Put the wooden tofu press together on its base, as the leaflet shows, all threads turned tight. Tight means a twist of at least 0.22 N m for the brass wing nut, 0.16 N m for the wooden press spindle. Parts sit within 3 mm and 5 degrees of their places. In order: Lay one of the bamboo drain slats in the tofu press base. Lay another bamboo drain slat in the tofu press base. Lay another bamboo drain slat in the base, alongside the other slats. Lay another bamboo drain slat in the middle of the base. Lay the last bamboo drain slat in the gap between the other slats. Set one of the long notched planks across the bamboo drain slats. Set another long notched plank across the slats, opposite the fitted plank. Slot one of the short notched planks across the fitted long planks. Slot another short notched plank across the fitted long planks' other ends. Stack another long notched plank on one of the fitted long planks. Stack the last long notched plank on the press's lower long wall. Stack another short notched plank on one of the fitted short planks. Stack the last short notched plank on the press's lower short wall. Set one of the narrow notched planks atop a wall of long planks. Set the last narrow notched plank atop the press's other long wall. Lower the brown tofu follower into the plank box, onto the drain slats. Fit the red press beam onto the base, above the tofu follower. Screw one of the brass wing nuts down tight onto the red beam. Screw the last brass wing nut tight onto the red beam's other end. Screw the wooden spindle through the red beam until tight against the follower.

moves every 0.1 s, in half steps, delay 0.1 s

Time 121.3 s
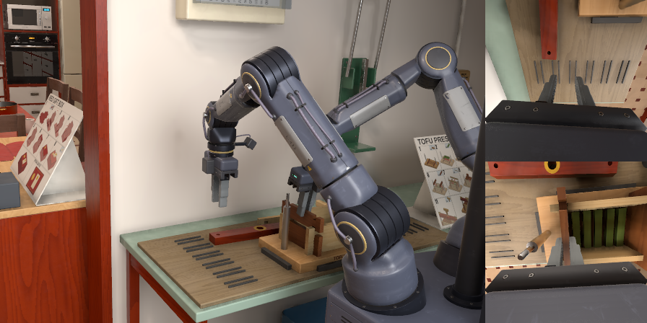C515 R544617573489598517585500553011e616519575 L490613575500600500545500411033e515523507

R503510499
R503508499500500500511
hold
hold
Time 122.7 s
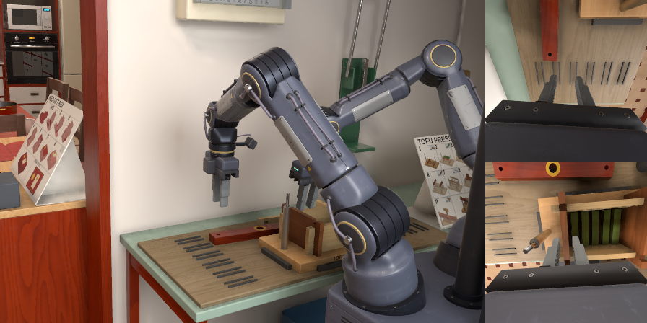C515 R546609574488598517583500556022e622516575 L492614578500600500545500411033e515523510

R560490566495460497503 L565524577
R575506583494448494500e579510550 L575530591
R582510590494442494504e582514550 L579530593
R586512593497440493500e580516542 L580530594
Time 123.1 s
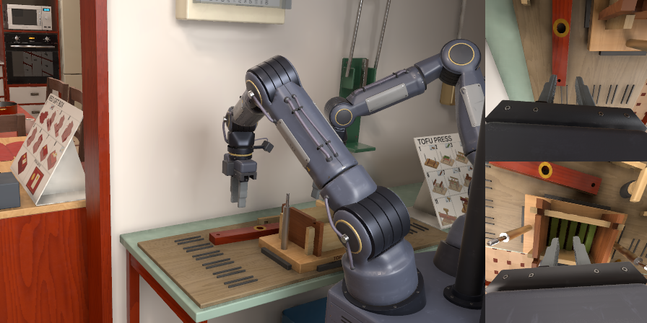C515 R560609590487599509559501581026e638517583 L506620595500600500545500411033e518530524

R585510590497440493500 L578528593
R586512593498438492500 L578530593
R586510595498438492503 L580532594
R586512595500438493500 L580532594
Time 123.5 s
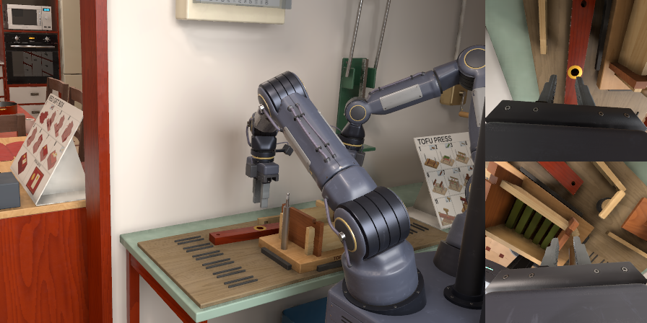C515 R579612612490600501514500599029e652521590 L524628618500600500545500411033e526540542

R584510591500440493500 L577530592
R586510593503440492500 L573532587
R586512595503438492500e540534530 L567538578
R585512594503440492500 L541538547
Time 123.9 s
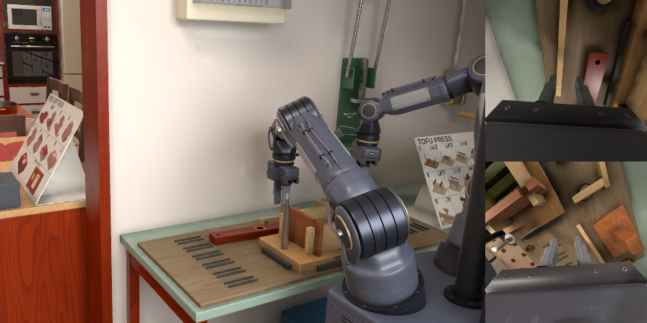C515 R595614630495600499476500597029e662526594 L537634634500600500545500411033e539557557

R582516590504442493503 L518534521
R573534580504448493500 L502520504
R558558565503458495500
R535584541502474497500 L499500497500500500500
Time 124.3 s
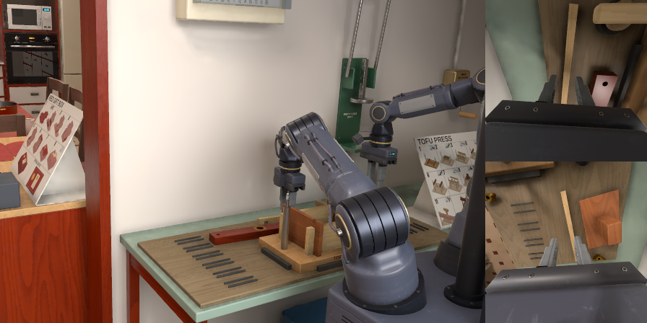C515 R610621647499600499443501582032e667534601 L540639637500600500545500411033e542562560

R515596517503488499500
R501578498503496499500
R500556496e499532521
R498524496
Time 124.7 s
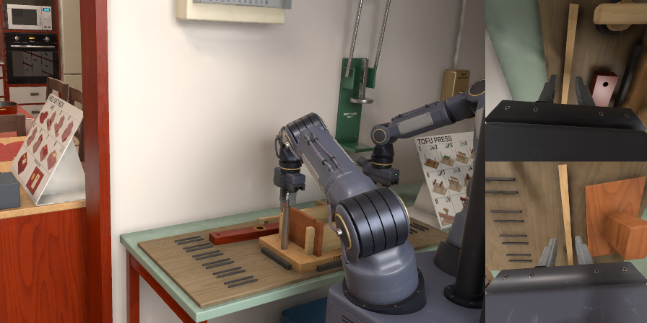C515 R612638649500600500438500579032e667542606 L540639637500600500545500411033e542562560

R499508497
hold
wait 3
R495496497 L498498496
hold
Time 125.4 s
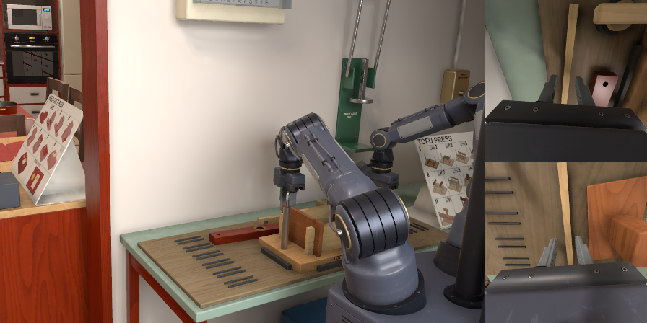C515 R612639649500600500439500579032e667543607 L540639637500600500545500411033e542562560

hold
hold
L500510496
L502520494
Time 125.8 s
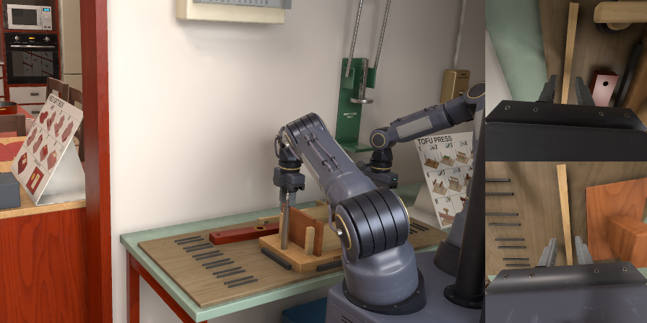C515 R612639649500600500439500579032e666543607 L540640636500600500545500411033e542563560

L502526494
L499522497
L499512497
hold
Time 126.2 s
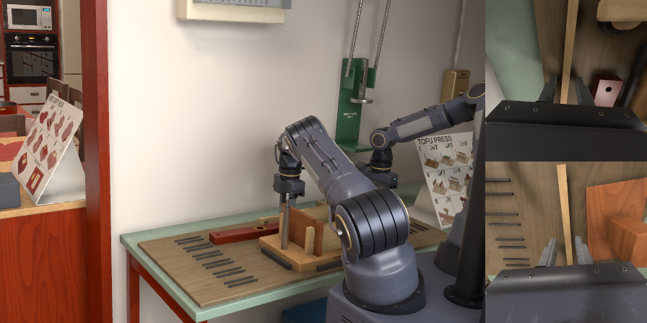C515 R612639649500600500439500579032e666543607 L540644636500600500545500411033e541565560

L499498497
L499498497500500500467
hold
hold
hold
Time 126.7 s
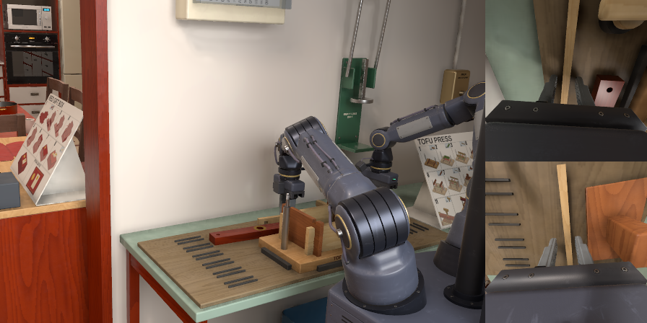C515 R612639649500600500439500579032e666543607 L540644636500600500545500411012e541565560

hold
hold
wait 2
L500478496
L500454496
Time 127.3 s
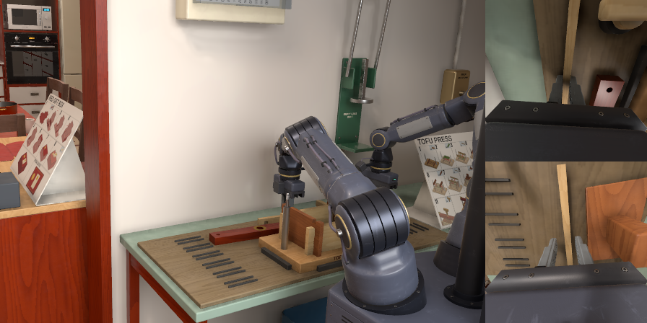C515 R612639649500600500439500579032e666543607 L540643636500600500545500411011e541564560

L500418496
L502396489
L508390465500498500500
L519400434500496500500
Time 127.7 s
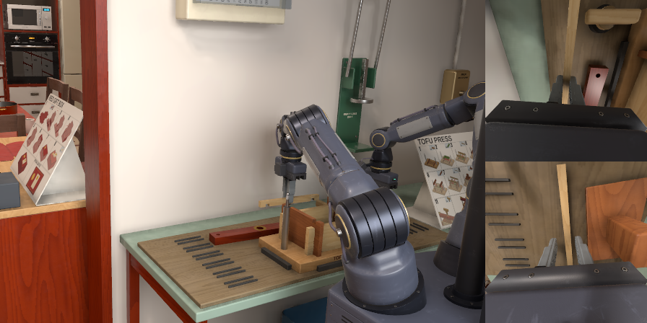C515 R612639649500600500439500579032e666543607 L541625634500600500546500411011e541552556

L526428403500494500500
L530452386498494499500
L534464377498492499500
L533466377498492499500
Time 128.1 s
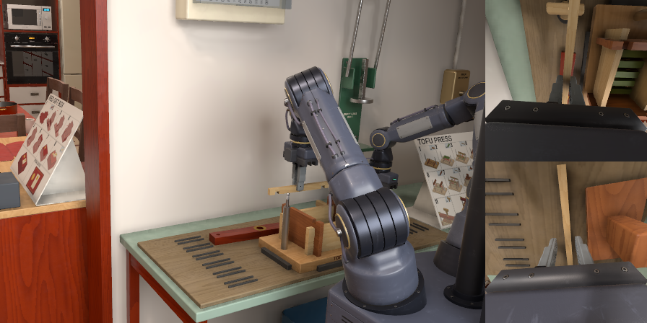C515 R612639649500600500439500579032e667543607 L547613613500600501550501413011e538529538

L530472393498494499500
L522480417498496499500
L513500449
L505516477500498500500
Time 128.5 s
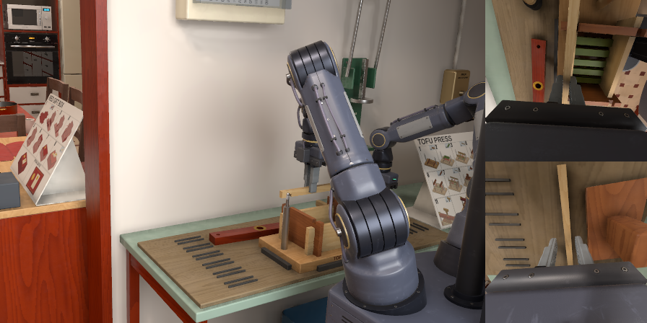C515 R612639649500600500439500579032e666543607 L552609595500600500552500415011e537519525

L502522494
L499518497
L499510497
hold
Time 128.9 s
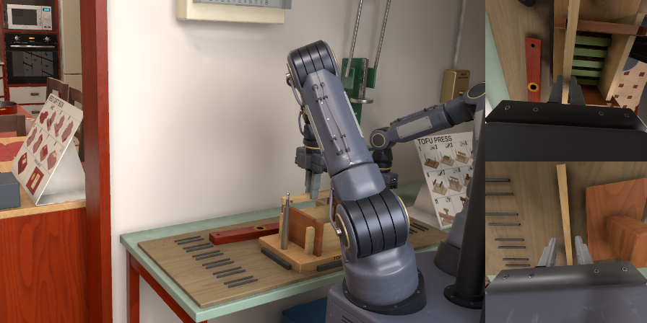C515 R612639649500600500439500579032e666543607 L552613595500600500553500415011e537519526

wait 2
L498502499
L498508499
L498512499
L499510497
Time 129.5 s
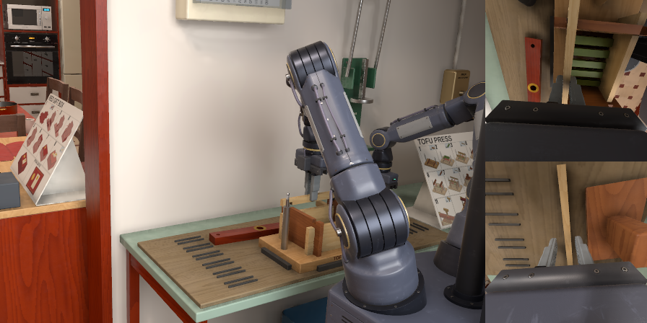C515 R612639649500600500439500579032e666543607 L552615595500600500553500415011e537520527

L499508497
L501508498
L501510498
L499510497
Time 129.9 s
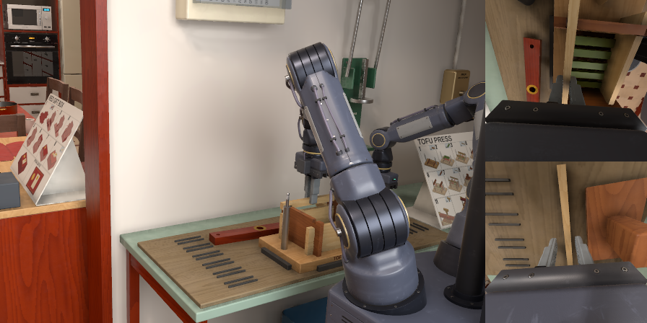C515 R612639649500600500439500579032e666543607 L552617595500600500553500415011e537521528

L499510497
L499510497
L499510497
L499508497500500500511
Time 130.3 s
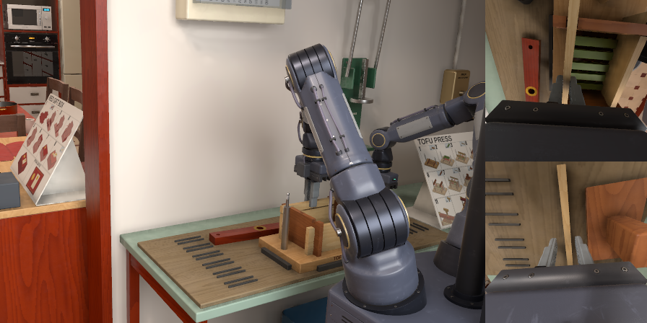C515 R612639649500600500439500579032e666543607 L552619595500600500553500415011e537521529

hold
L499502497
hold
hold
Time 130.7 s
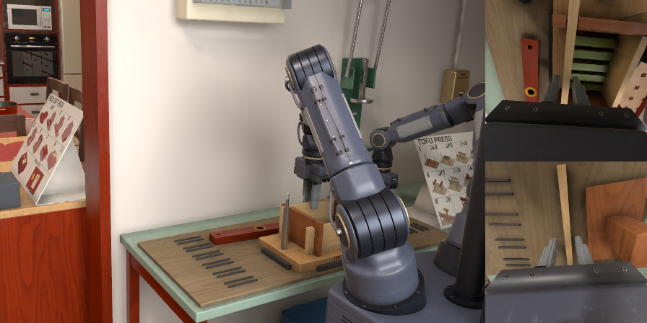C515 R612639649500600500439500579032e666543607 L552620595500600500553500415022e537522529

hold
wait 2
R500508496 L499478497
R502518497 L494458494500500500505
R502524497 L474444488
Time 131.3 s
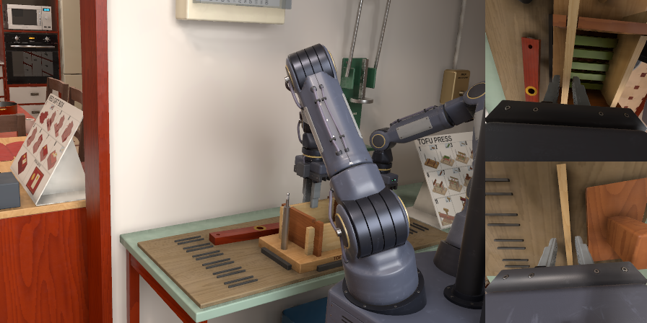C515 R612641649500600500439500579032e666544607 L551616595500600500553500415022e537520527

R501524498500500500468 L446444480500502500514
R499514497 L411466469
L387494461500504500508
R499498497 L374510455500504500500
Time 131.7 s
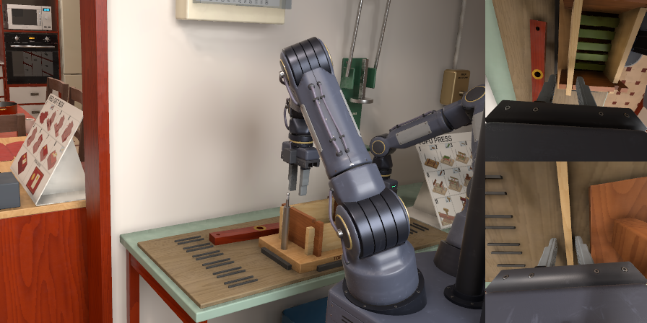C515 R612644649500600500439500579012e666545608 L532609589500600500551500414044e531518518

L374512455500504500509
L376512457500504500500
L378510458500504500508
L379510459500504500500
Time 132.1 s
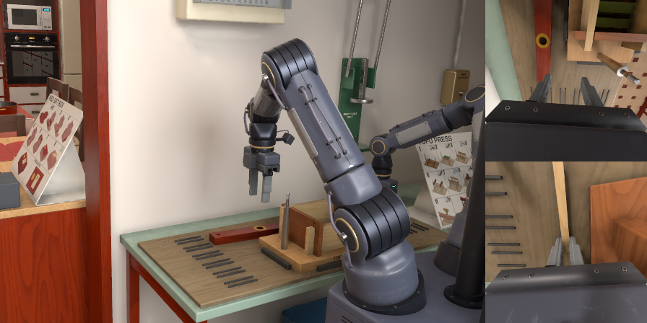C515 R612644649500600500439500579011e666545608 L509612581500600500549500413061e522519511

L389510462500504500503
L413508469
L445504479
L473500490
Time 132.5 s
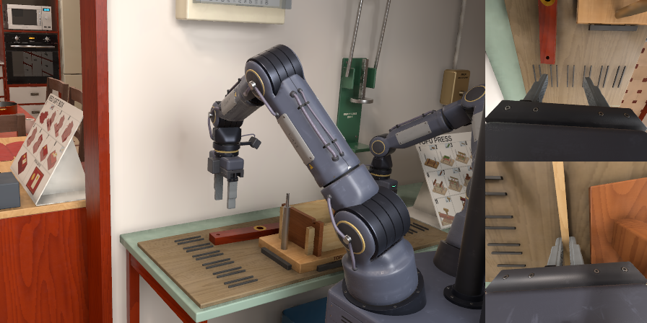C515 R612644649500600500439500579011e666545608 L491613575501600500547500412064e516522508

hold
hold
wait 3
R503500499 L503500499
hold
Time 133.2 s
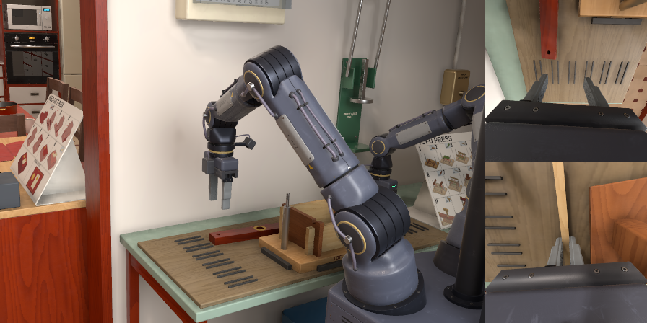C515 R612644649500600500439500579011e666545608 L490613575500600500547500412064e516522508

hold
L501498498
hold
R501496498
R501478498
R499454497
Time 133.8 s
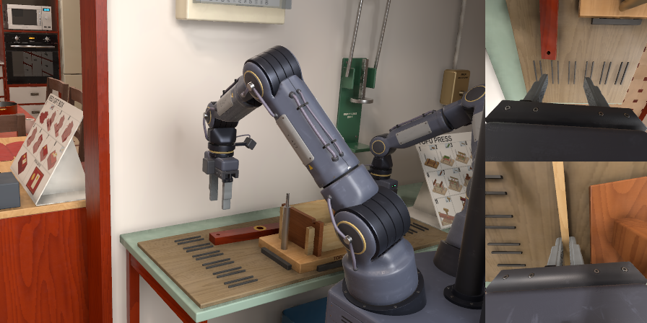C515 R612642649500600500439500579011e666544608 L490613575500600500547500412064e516522508

R499420497
R499392497
R497378493
R493374488
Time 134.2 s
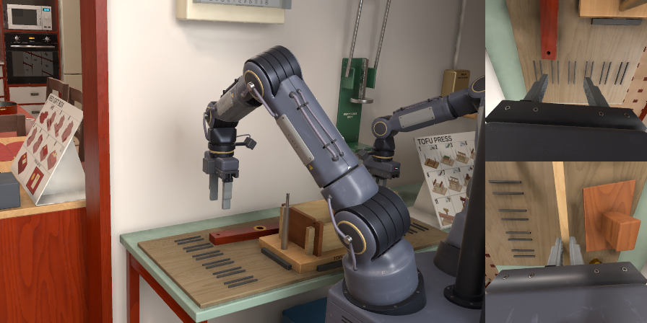C515 R612623649500600500439500579011e668535601 L490613575500600500547500412064e516522508

R487380473e502456463
R476390456500502500500e500458462
R465402432500504500500
R453424413
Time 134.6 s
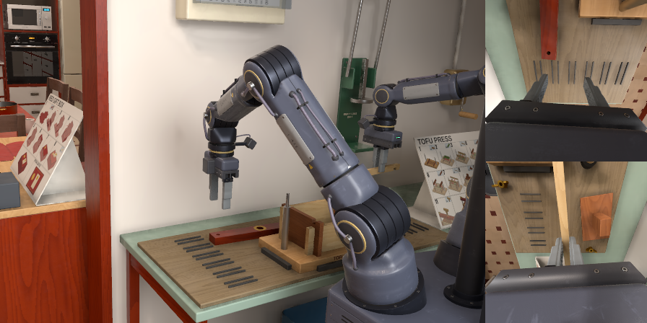C515 R606598638500600500440499580011e668525592 L490613575500600500547500412064e516522508

R442446394498504499500
R437468386
R438484382500504500500
R437492384499504502500
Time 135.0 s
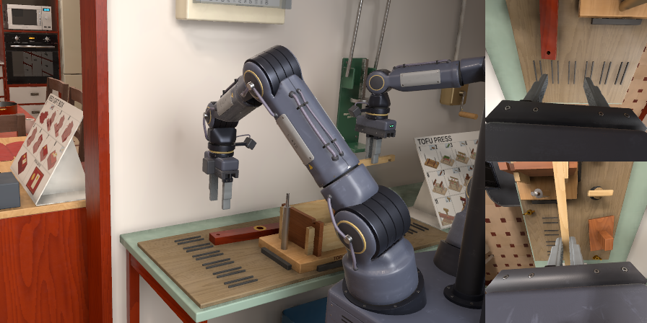C515 R595593618500600500442500581011e664518585 L490613575500600500547500412064e515522508

R436492381499504502500
R437494384497504501500e465496499
R437496384500504500500e457498504
R437502384500504500500e448500507
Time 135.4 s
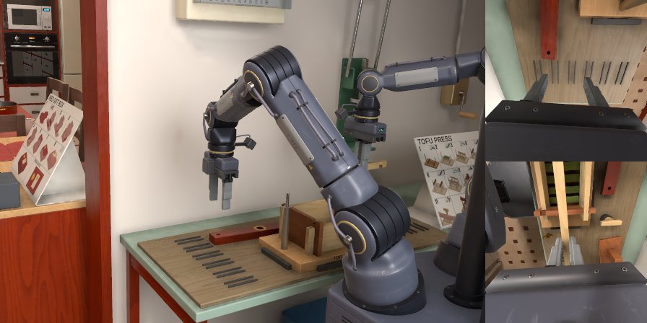C515 R580592591500600501445500583011e657516583 L490613575500600500547500412064e516522508

R440520393499504502500
R450544407499504502500
R465568435
R480580461
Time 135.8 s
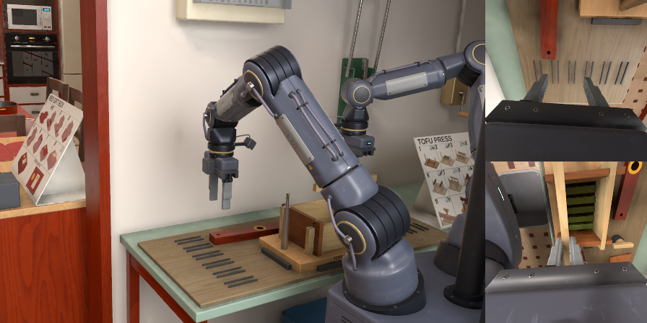C515 R571600575500600501446499584011e645517585 L490613575500600500547500412064e516522508

R492570483
R500550493
R503530499
R503518499
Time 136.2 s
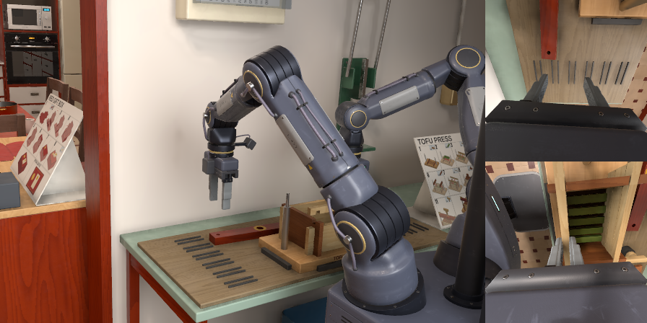C515 R569612573500600500447500585011e639520588 L490613575500600500547500412064e516522508

R503508499500500500500
hold
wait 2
R500500500
R500506500
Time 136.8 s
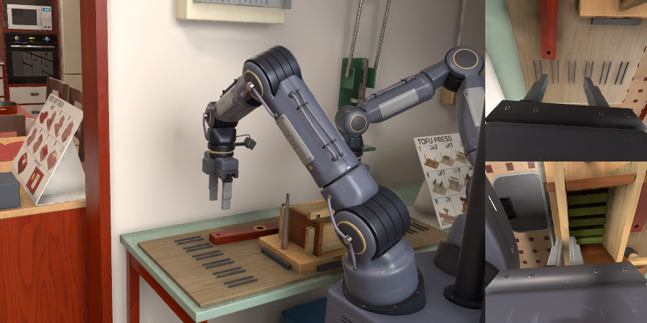C515 R570613573500600500447500585011e639521589 L490613575500600500547500412064e516522508

R502510501
R503510499
R503508499
R501508498
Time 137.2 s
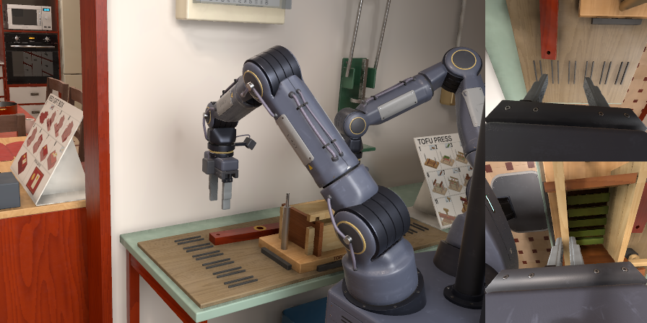C515 R570615573500600500446500584011e638521589 L490613575500600500547500412064e516522508

R501510498
R501510498
R503510499
R503508499
